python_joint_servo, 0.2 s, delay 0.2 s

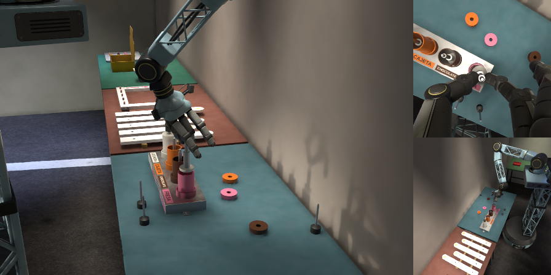R joints 27 80 33 134 -155 57 -146, 505 79 1021, 39 2 -92, 17 -98 5, 7, tips 0 -17 176, 30 94 176, 0 13 178, -30 95 176. Torso joints 936. Camera -91 -1154 1576, 44 81 -37, 88 -48 1
arm.servo_j([0.475, 1.397, 0.571, 2.337, -2.700, 0.997, -2.549])
arm.gripper.move(0.007)
arm.move_thumb(0.000, -0.017, 0.176)
arm.move_index(0.030, 0.094, 0.176)
arm.move_middle(0.000, 0.013, 0.178)
arm.move_ring(-0.030, 0.095, 0.176)
torso.move(0.936)

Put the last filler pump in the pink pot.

arm.servo_j([0.455, 1.454, 0.551, 2.291, -2.729, 1.006, -2.537])
arm.gripper.move(0.000)
arm.move_thumb(0.000, -0.004, 0.170)
arm.move_middle(0.000, -0.007, 0.169)
